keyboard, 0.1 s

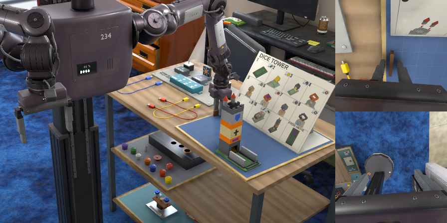R -297 650 1081, 0 100 0, -85 0 -53, 110. L 251 1029 1920, 0 100 0, 50 0 -87, 28. Base. Camera 1861, 1 48 88, 100 -2 0

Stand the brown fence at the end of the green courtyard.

L> f1 w1 x21
